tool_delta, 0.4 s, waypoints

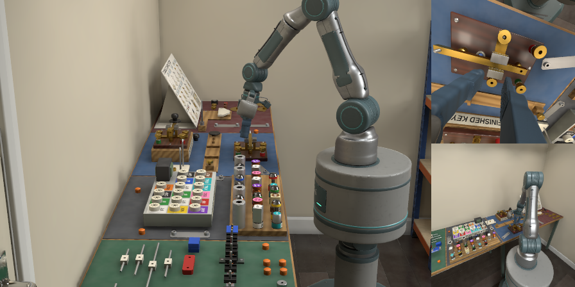R 107 779 2418, -16 98 -9, -4 -10 -99, 37. Base. Camera 1626, 0 32 95, 100 1 0

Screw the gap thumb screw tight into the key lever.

R425620510505512481500 B500500500
